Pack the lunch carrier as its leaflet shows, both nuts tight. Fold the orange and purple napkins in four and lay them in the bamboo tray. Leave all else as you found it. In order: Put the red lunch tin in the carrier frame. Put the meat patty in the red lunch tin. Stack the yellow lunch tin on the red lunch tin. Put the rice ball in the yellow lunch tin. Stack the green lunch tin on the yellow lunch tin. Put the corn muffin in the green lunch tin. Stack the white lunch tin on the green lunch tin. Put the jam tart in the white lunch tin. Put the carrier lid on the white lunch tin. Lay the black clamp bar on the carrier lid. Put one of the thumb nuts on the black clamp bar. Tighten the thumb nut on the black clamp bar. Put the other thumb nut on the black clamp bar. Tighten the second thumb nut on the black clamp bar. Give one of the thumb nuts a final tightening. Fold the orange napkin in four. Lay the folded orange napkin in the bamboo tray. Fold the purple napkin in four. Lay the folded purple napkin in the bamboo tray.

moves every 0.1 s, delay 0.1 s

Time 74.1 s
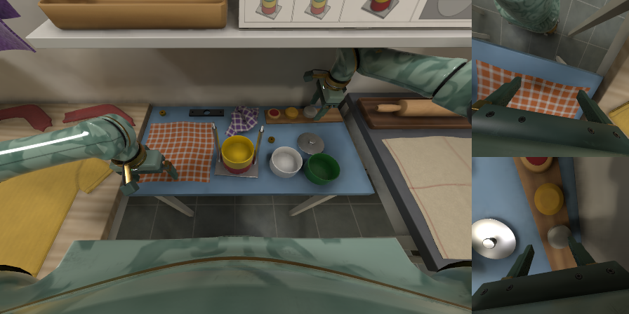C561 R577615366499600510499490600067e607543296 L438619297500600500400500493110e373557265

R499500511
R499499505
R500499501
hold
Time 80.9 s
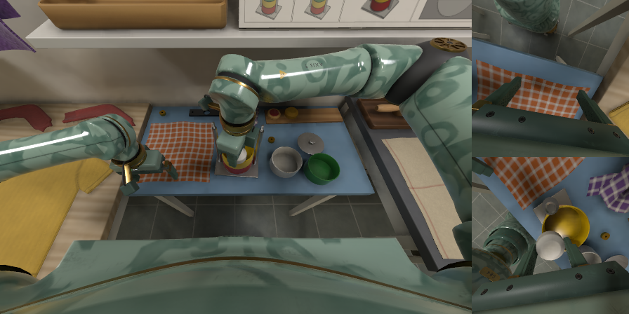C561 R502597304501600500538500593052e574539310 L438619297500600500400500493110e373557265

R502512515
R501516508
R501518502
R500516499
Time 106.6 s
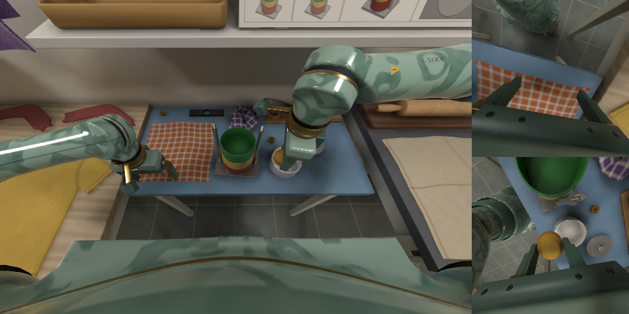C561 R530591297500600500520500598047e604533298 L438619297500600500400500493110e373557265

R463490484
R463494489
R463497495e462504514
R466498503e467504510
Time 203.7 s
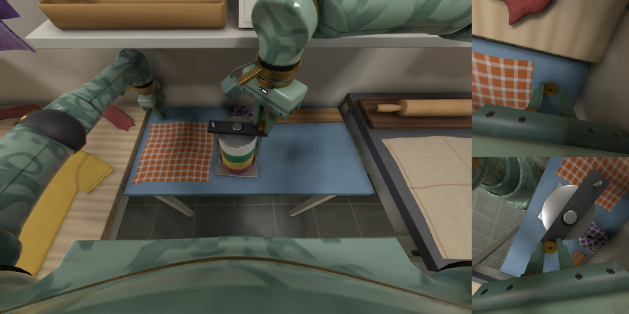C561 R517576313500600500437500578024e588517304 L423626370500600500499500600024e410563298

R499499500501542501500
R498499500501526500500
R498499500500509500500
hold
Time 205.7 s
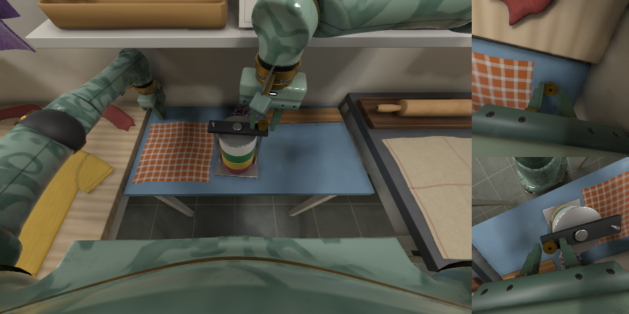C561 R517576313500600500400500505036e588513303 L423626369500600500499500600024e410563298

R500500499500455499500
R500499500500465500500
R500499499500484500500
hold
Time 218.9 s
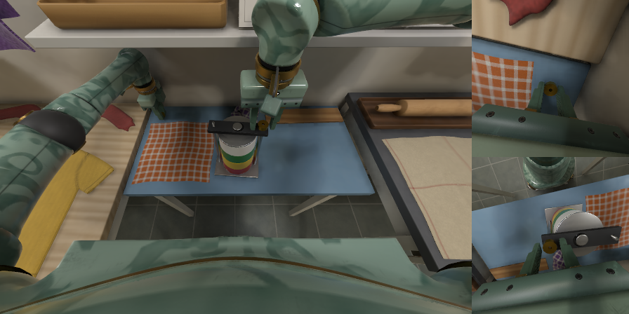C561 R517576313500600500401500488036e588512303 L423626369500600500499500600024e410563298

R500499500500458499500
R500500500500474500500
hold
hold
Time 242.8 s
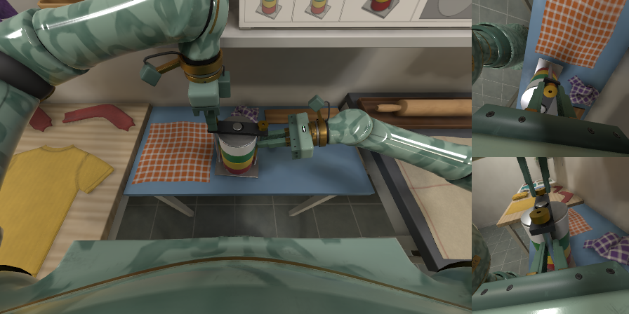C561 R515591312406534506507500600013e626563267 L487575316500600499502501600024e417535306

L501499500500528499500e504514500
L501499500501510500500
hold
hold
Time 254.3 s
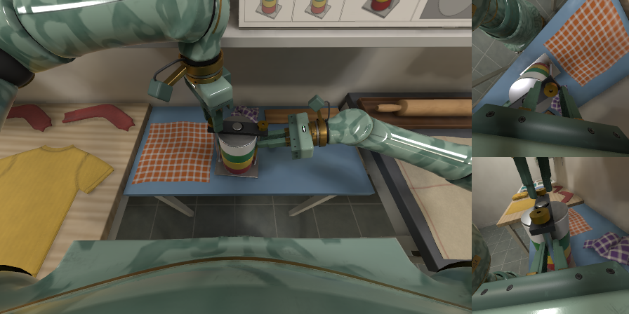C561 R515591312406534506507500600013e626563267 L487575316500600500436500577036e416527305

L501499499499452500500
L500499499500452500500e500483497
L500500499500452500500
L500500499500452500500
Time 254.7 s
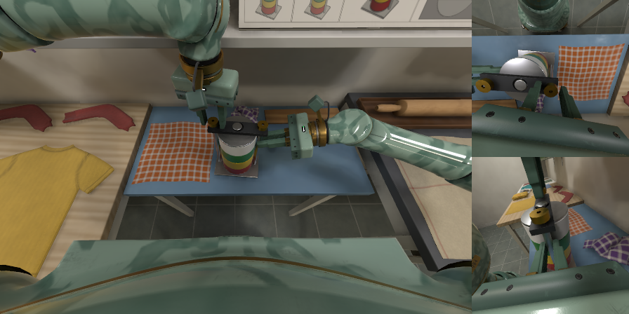C561 R515591312406534506507500600013e625564267 L487575316500600500402500522036e415520304

L500499499500452500500
L500499499500455500500e502482495
L500499499500472500500
hold
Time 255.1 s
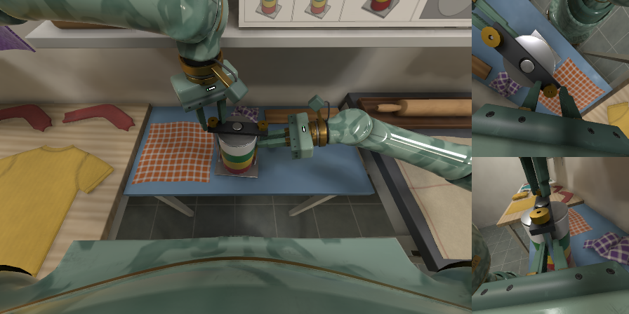C561 R515591312406534506507500600013e625563267 L487576316500600500417500444036e416511302

L500500499500499500500
hold
L500499499500500500464
L500499500
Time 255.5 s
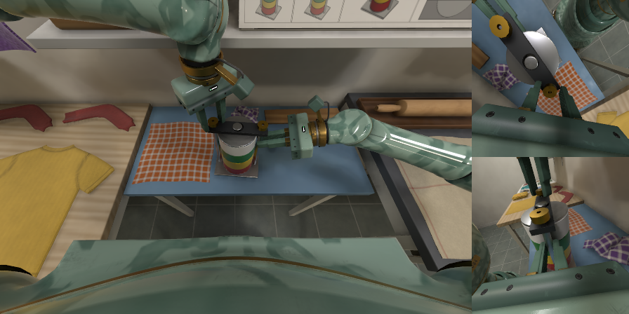C561 R515591312406534506507500600013e625564267 L487576316500600500422500437036e417510302

hold
hold
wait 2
L499499500500521500500
L499499500500542500500
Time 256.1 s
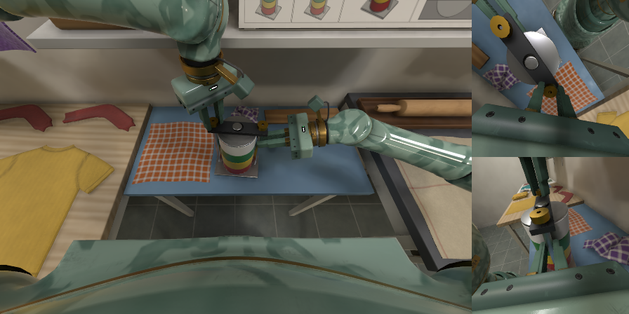C561 R515592312406534506507500600013e625564267 L487576316500600500422500437024e417510302

L499499501500548500500e496521505
L500499501500549499500
L500499501501549499500
L500499501501549499500e500521504
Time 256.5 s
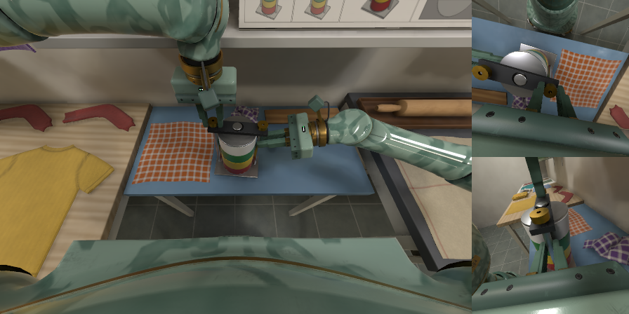C561 R515591312406534506507500600013e626564267 L487576316500600499401500510024e416518304

L501499501501549499500
L501499501501549499500
L501499500500549499500e503522503
L502499500500549499500
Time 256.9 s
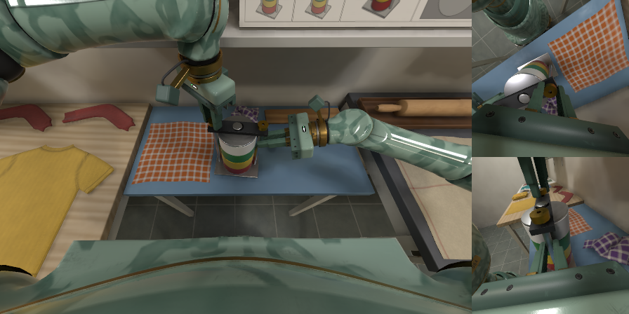C561 R515591312406534507507500600013e626563267 L487575316500600499434500575024e415526305

L502499500500549499500
L502499500501549499500e503521501
L502499499500549499500
L502499499500545499500
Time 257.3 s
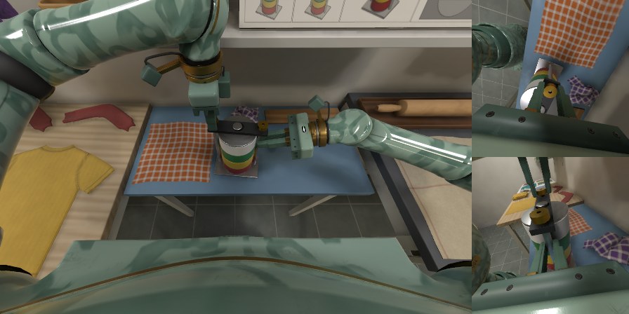C561 R515591312406534506507500600013e626563267 L487576316500600500493500600024e417535306

L502499499500528499500e504513501
L502499499500510499500
hold
hold
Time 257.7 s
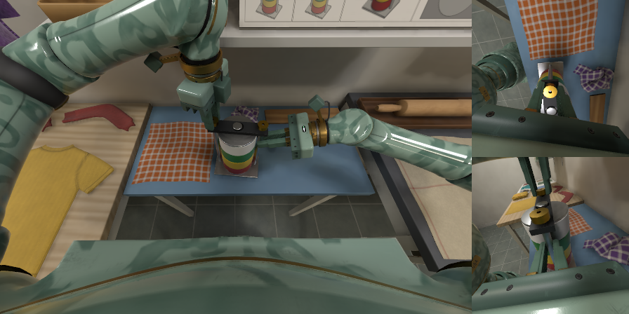C561 R515591312406534506507500600013e626563267 L487575316500600499536500593024e418540306

L502499498500500500512
hold
hold
hold
L500499499500489499500
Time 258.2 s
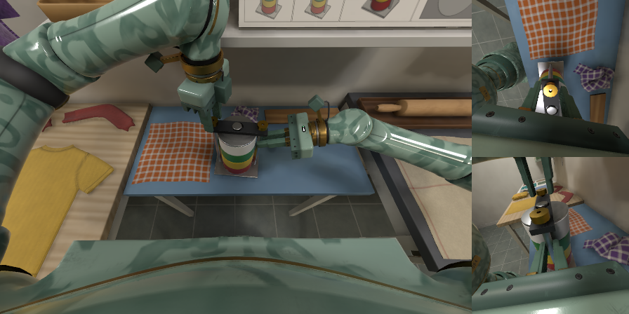C561 R515591312406534506507500600013e625563267 L487575316500600499536501593036e418540306

L500499499500469500500
L500499499500456500500e496484499
L500500500500452500500
L500500499500451500500
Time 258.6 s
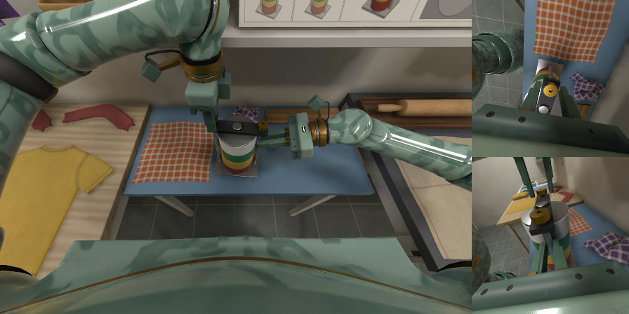C561 R515591312406534506507500600013e625563267 L487575316500600500497500600036e417536306

L500499499500451500500e497481498
L500499499500452500500
L500499499500452500500
L500499499500452500500e500483498
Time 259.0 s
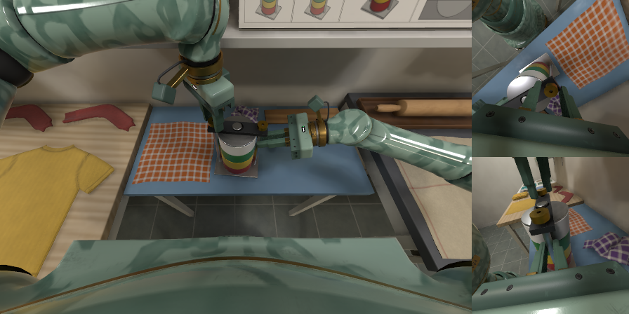C561 R515591312406534506507500600013e625564267 L487576316500600500429500571036e415527305

L500499499499452500500
L500499499499452500500
L500499499500452500500
L500499499500451500500
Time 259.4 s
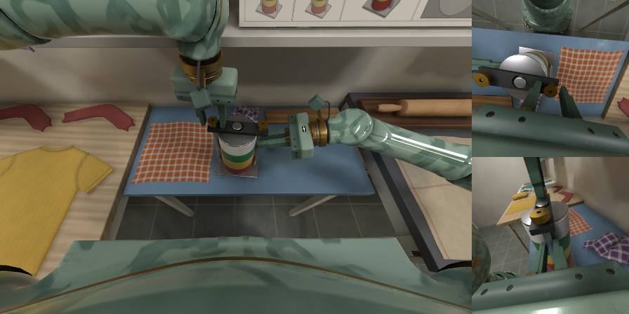C561 R515591312406534506507500600013e626563267 L487575316500600499400500504036e415518304

L500499499500451500500e504483496
L500499499500463500500
L500500499500483500500
hold
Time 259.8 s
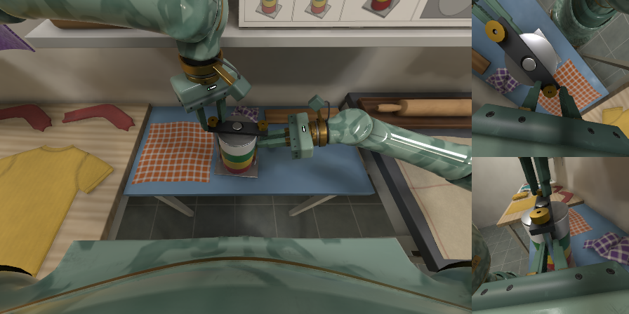C561 R515591312406534506507500600013e626563267 L487575316501600500420500440036e416511302

hold
hold
L500499500500500500464
hold
hold
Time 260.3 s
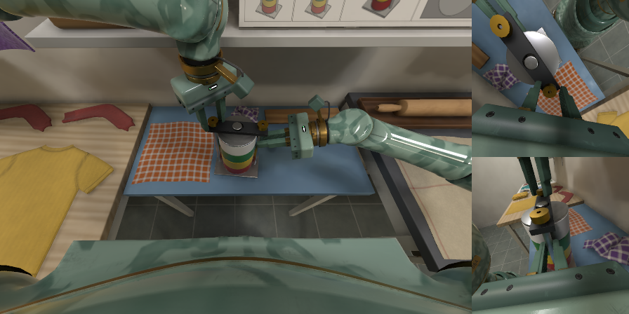C561 R515591312406534506507500600013e626563267 L487575316501600500422500437028e416510302

hold
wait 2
L500500499500521500500
L500499499500542500500
L500499499500548500500
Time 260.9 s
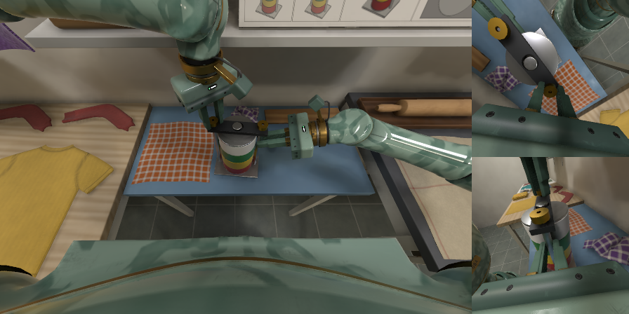C561 R515591312406534506507500600013e626563267 L487575316501600500419500441024e416512302

L500499499500549500500
L500499499500549499500e497522504
L501499500500548499500
L501499500500548499500
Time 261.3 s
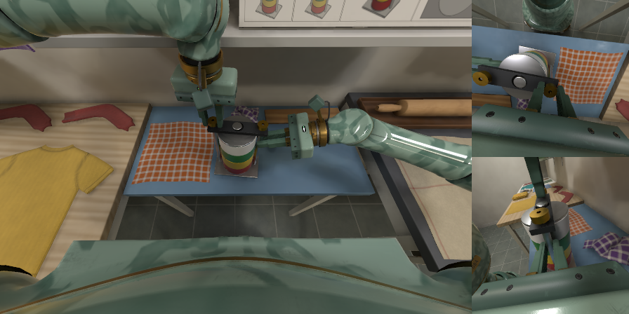C561 R515591312406534506507500600013e626563267 L487575316500600500402500520024e415520304

L501499500500549499500e501522503
L501499499500549499500
L501499499500548499500
L502499499500548499500e503521502
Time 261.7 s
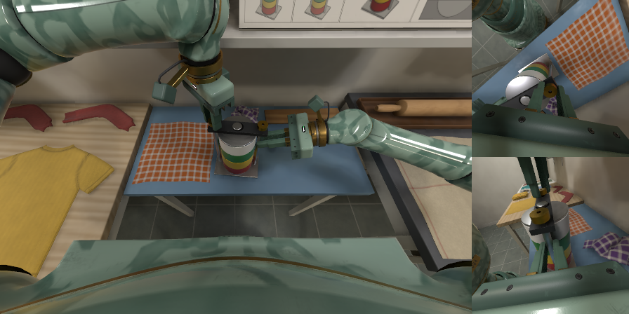C561 R515591312406534506507500600013e626563267 L487576316500600499442500581024e416529305

L502499499500549499500
L502499499500549499500
L502499499500545499500e504520501
L502499499500528499500
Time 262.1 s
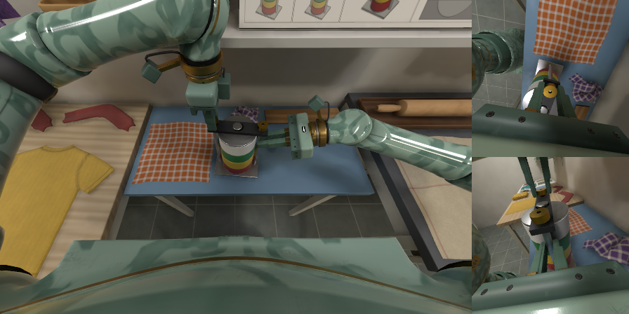C561 R515591312406534506507500600013e626564267 L487576316500600500512500599024e417537306

hold
hold
hold
L502499498500499499512
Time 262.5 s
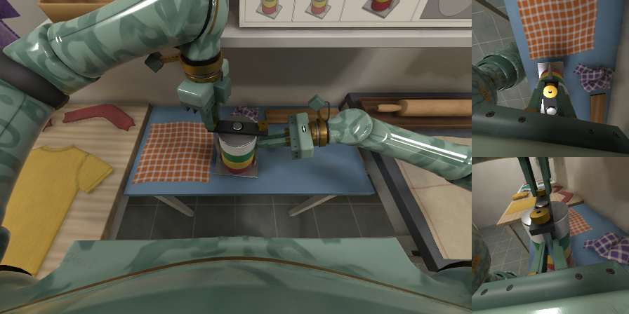C561 R515591312406534506507500600013e626563267 L487576316500600499537501593024e418540306

hold
hold
L500500499500500500500
L500500499500489500500
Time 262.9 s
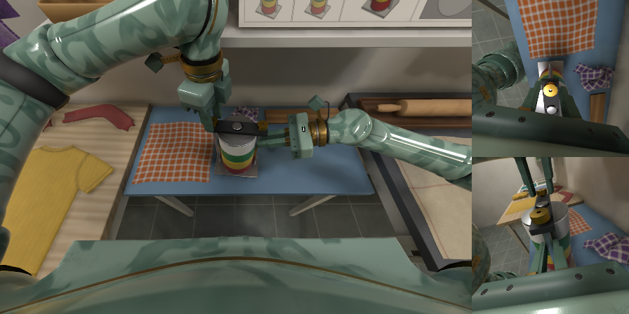C561 R515591312406534506507500600013e626563267 L487575316501600499536500593036e418541306

L500500499500469500500
L500499499500455500500e496483499
L500499499500452500500
L500499499500452500500
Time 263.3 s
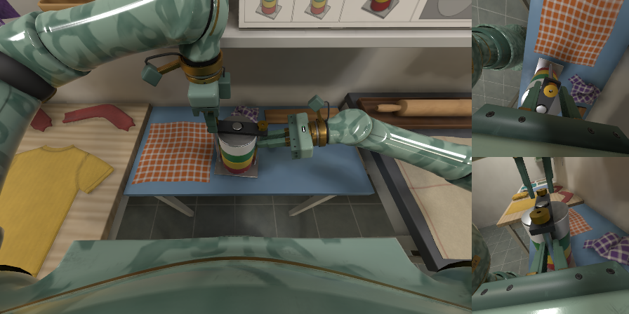C561 R515591312406534506507500600013e626564267 L487576316501600500487500599036e417536306

L500499499500451500500e499482499
L500499499500451500500
L500499499499452500500
L500499499499452500500
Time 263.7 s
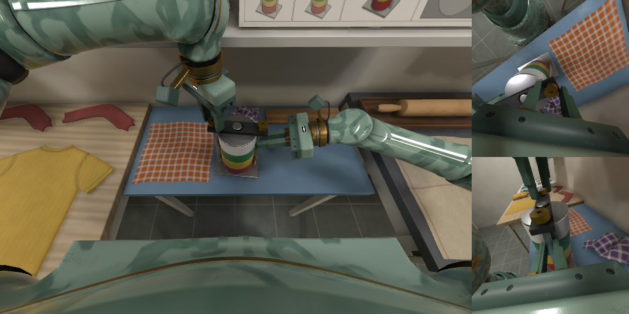C561 R515591312406534506507500600013e626563267 L487576316500600500429500570036e415527305

L500499499500452500500e500483497
L500499499500452500500
L500499499500452500500
L500499499500451500500
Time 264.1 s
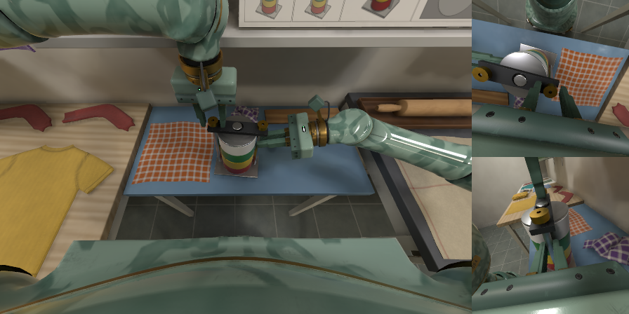C561 R515591312406534506507500600013e626563267 L487576316500600500400500495036e415519304

L500499499500451500500
L500500499499463500500e503488497
L500500499500483500500
hold
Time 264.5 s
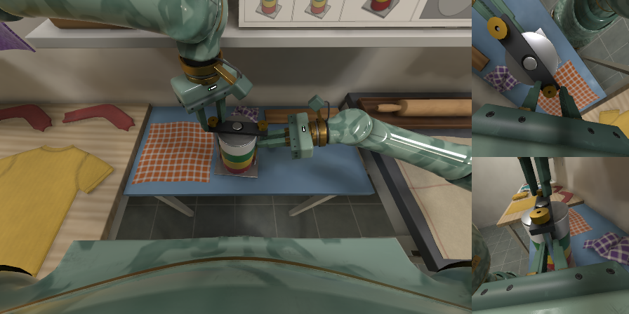C561 R515591312406534506507500600013e625563267 L487576316500600499422500438036e416510302

L500499499500500500500
hold
hold
L500499500500501500464
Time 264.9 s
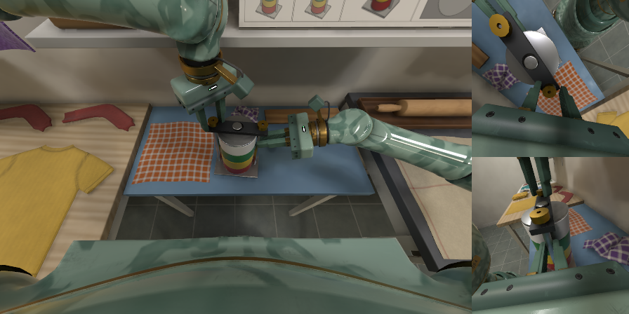C561 R515591312406534506507500600013e626563267 L487576316500600500422500437036e416510302

hold
hold
hold
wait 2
L500499498500520500500
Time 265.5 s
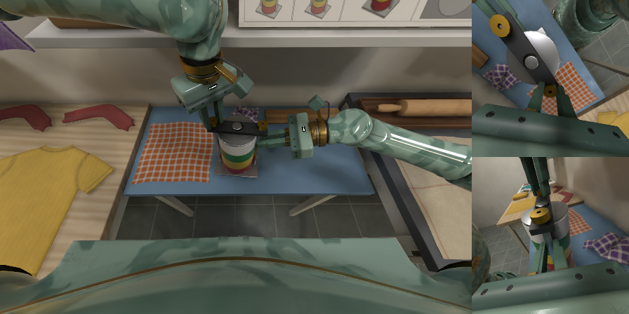C561 R515591312406534506507500600013e626563267 L487575316500600500422500437024e416510302

L500499499500541500500
L500499499500549500500
L500499499500549499500e498523505
L500499499500548499500
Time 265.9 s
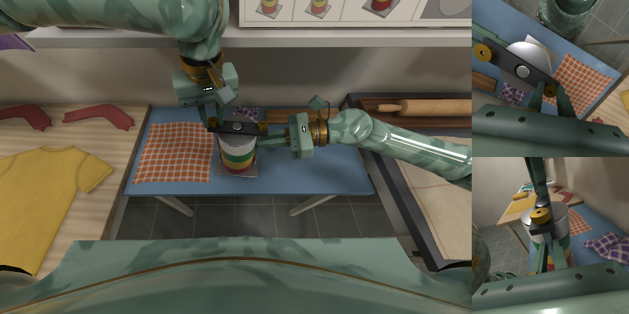C561 R515591312406534506507500600013e626563267 L487575316500600499402500482024e416515303

L501499499501548499500
L501499499501549499500
L501499499500549499500e501522503
L501499499500548500500
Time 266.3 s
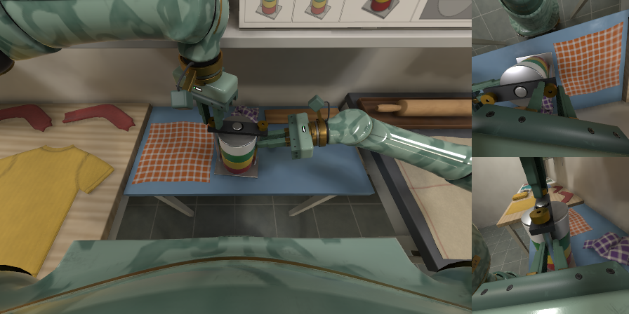C561 R515591312406534506507500600013e626563267 L487576316500600500411500546024e415524305

L501499499500548499500
L502499499500549499500e503521502
L502499499500549500500
L502499499500548500500e506521502
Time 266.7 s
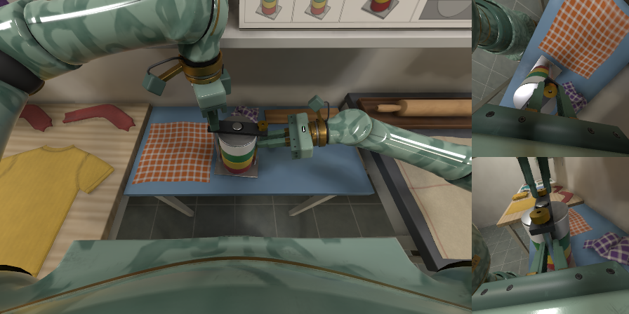C561 R515591312406534506507500600013e626563267 L487576316500600500475500597024e416533306

L501499499500545499500
L501499499500528499500
hold
hold
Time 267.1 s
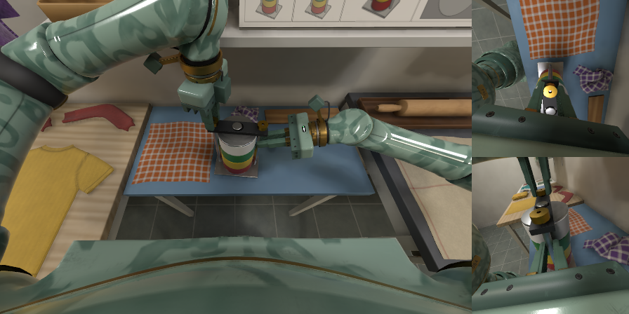C561 R515591312406534506507500600013e626563267 L487576316500600500535500594024e418540306

L502499498500500500512
hold
L501499499500496499500
L500500499500479499500
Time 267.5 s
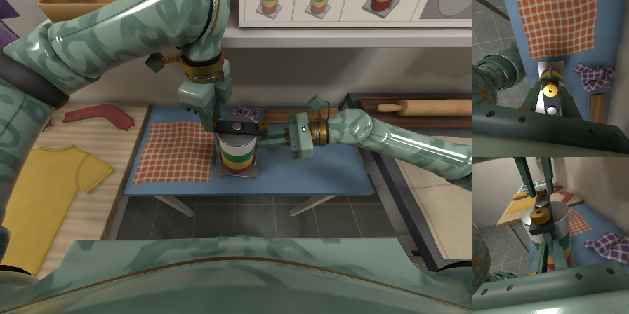C561 R515591312406534506507500600013e625563267 L487576316500600500536500593036e418540306

L499500499500461500500e496485499
L500499499500453501500
L500499499500451500500e497481499
L500499499500451500500
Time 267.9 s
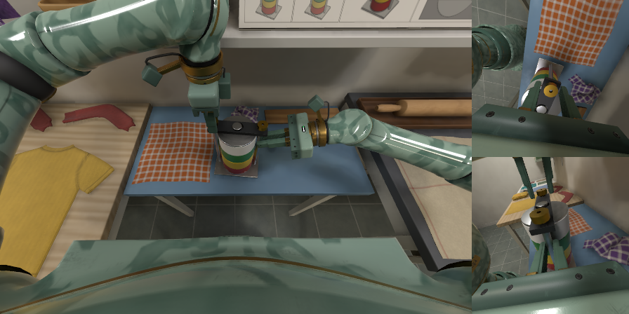C561 R515591312406534506507500600013e626563267 L487576316500600500487500599036e417535306

L500499499500452500500
L500499499500452500500e499483498
L500500499499452500500
L500500499499452500500
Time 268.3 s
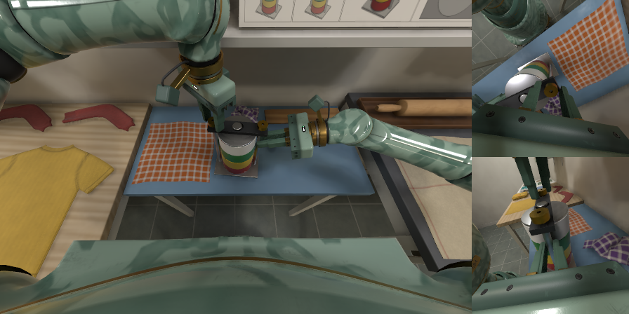C561 R515591312406534506507500600013e626563267 L487576316500600500423500564036e415526305

L500499499500451500500
L500499499500451500500e500482496
L500499499500452500500
L500499499500452500500
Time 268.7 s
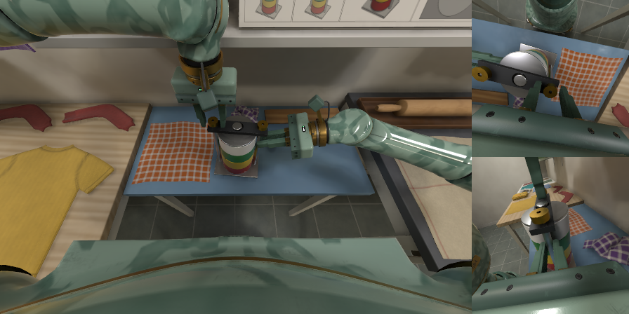C561 R515591312406534506507500600013e625563267 L487576316500600500400500494036e415518304

L500499499500455500500
L500499499500472500500
hold
hold
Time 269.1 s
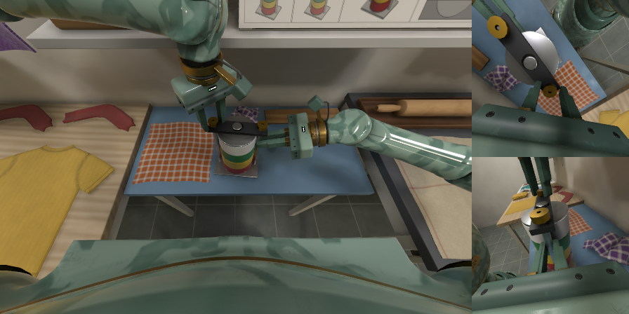C561 R515591312406534506507500600013e625564267 L487576316500600500422500438036e416510302

hold
L500499499500500500464
hold
L500500499
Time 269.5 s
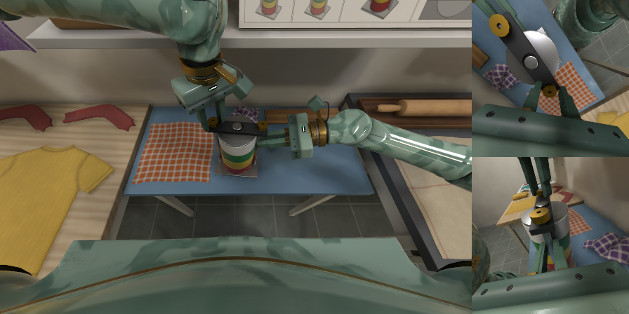C561 R515591312406534506507500600013e625564267 L487576316501600500422500437024e416510302

hold
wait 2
L500500499500521500500e498511503
L500500499500542500500
L500499499500548500500
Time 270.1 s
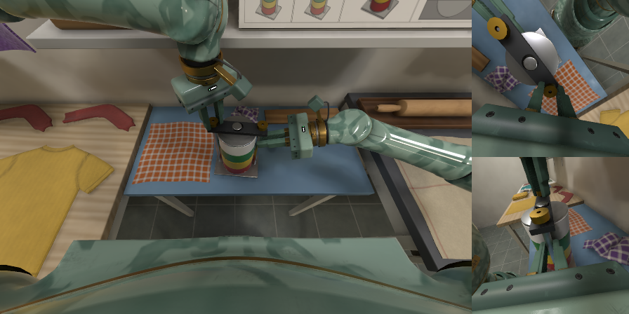C561 R515591312406534506507500600013e625564267 L487576316501600500419500441024e416512302

L500499499500549500500e498522505
L501499499500549499500
L501499499500549499500
L501499499500549499500
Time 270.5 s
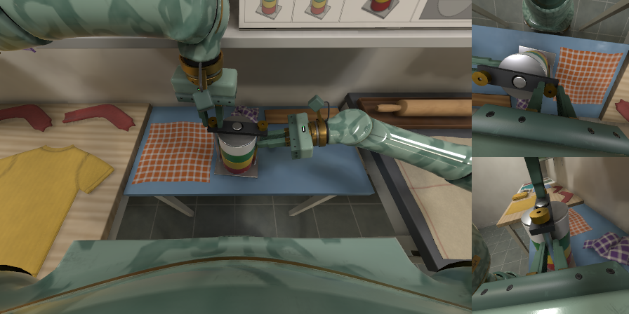C561 R515591312406534507507500600013e626563267 L487576316500600499402500519024e416521304

L501499499500549499500
L501499499500548499500e501523503
L502499499500548499500
L502499499500549499500
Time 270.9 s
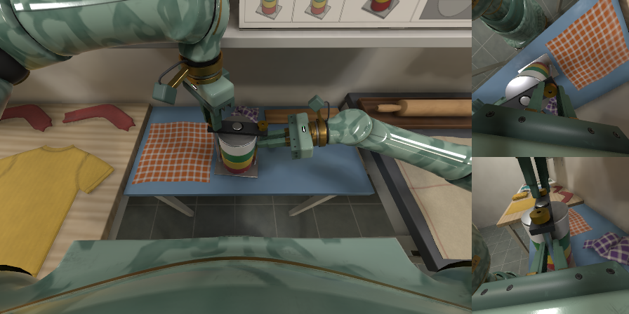C561 R515591312406534507507500600013e626563267 L487576316499600500441500581024e416529305

L502499499500549499500
L502499499500549499500e504522501
L502499499500545499500
L502499499500528499500
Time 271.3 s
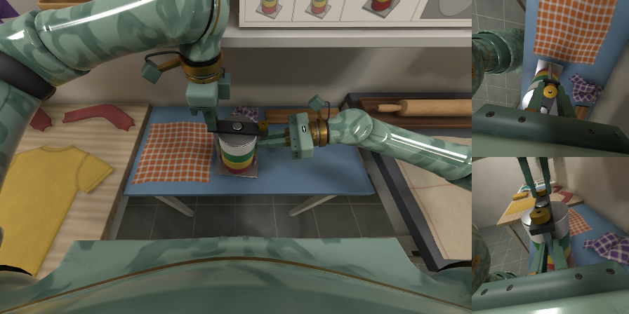C561 R515591312406534506507500600013e626563267 L487576316499600500503500600024e417537306

hold
hold
hold
L502499498500500499512
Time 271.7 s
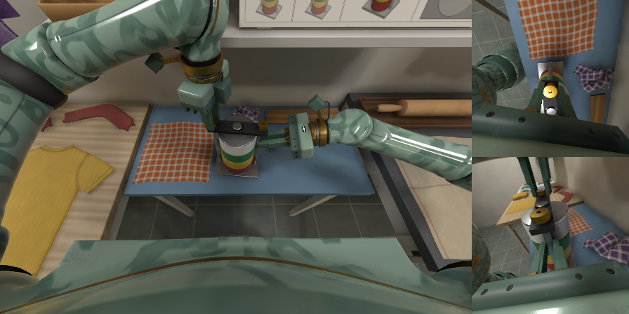C561 R515591312406534507507500600013e626563267 L487576316500600500536500593024e418540306

hold
hold
hold
L500499499500488500500
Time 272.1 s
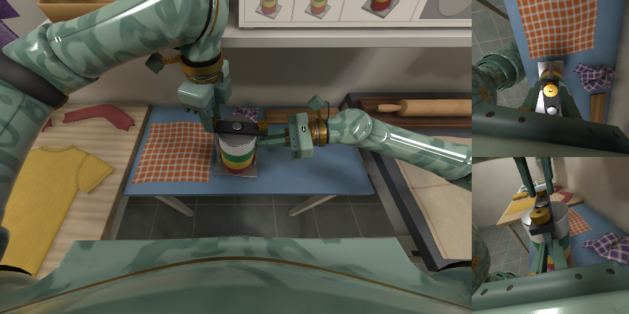C561 R515591312406534506507500600013e626563267 L487576316500600500537500593036e418540306

L500500499500469500500e498490500
L500500499500456500500
L500499499500452500500
L500499499500451500500e496480498
